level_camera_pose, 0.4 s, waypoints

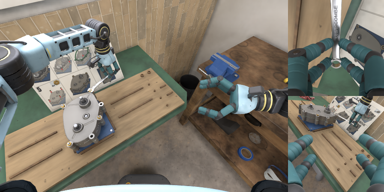R 189 353 239, -93 27 26, 16 -34 93, 70, tips 18 -43 129, 19 43 130, -19 43 129, -19 -43 130. L -171 484 477, 0 100 0, -79 0 61, 6, tips 18 11 131, 19 -11 130, -19 -14 131, -19 14 131. Base. Head 0 55. Camera 605, 0 82 57, 100 0 0
R547588310407527526516466593070t500500500i500500500m500500500r500500500 L457621369500600500421500561006t500500500i500500500m500500500r500500500 B500500500 E500500

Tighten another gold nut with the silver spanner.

R547588310407527525516466593070t500500501m500499500 L465621361500600500445500583000t501475485i499535476m499538473r499460470
